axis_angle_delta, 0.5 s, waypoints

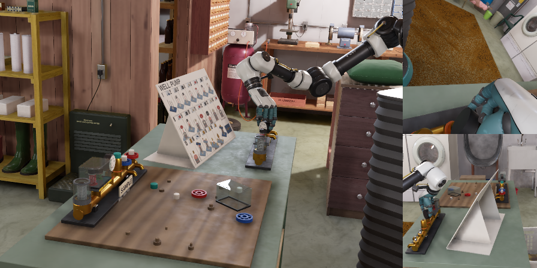R 466 -403 988, 1 0 -100, 10 99 1, 29, tips 15 16 124, 15 77 126, 6 44 74, -10 40 66, -21 39 59. Base. Camera 1891 808 1482, -65 -71 -28, -75 66 4

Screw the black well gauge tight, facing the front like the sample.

rotation: -0.02 -0.02 -1.00 28.5; gripper: 1.0; thumb: 0.4 4.1 -1.4; index: 0.7 -4.2 -1.6; middle: 0.0 0.0 -0.3; ring: 0.0 0.0 -0.3; little: 0.0 0.0 -0.2
base: 0.0 0.0 0.0
